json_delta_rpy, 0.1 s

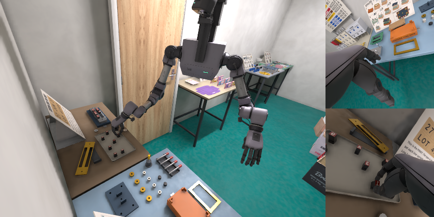R 504 -418 38, 0 0 -100, 73 -68 0, 4, tips 14 33 124, 21 59 126, 5 44 73, -11 40 65, -27 38 59. L 487 386 198, 0 0 -100, -100 0 0, 96, tips 15 12 123, 26 -105 124, 5 -106 125, -16 -106 122, -40 -102 103. Base. Camera 1214 162 795, -81 -29 -51, -38 92 8

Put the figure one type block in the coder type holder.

{"right": {"position": {"x": -2.9, "y": -5.9, "z": 14.7}, "grip": 0.00, "middle": {"middle_x": 0.0, "middle_y": 0.1, "middle_z": -1.6}, "little": {"little_x": 0.0, "little_y": 0.0, "little_z": -1.4}}}
